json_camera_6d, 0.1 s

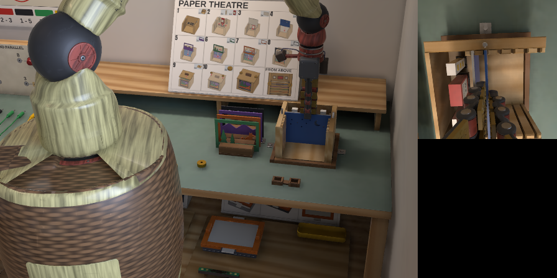R 280 -76 1595, 5 85 52, -25 51 -82, 2. Base. Camera 1708, -5 -85 -52
{"arm": {"position": [0.280, -0.076, 1.595], "rotation": [0.967, 0.091, -0.237, -0.250, 0.514, -0.820], "gripper": 0.002}, "base": [0.000, 0.000, 0.000]}

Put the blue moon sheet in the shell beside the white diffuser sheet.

{"arm": {"position": [0.280, -0.071, 1.598], "rotation": [0.967, 0.090, -0.238, -0.250, 0.516, -0.819], "gripper": 0.000}, "base": [0.000, 0.000, 0.000]}
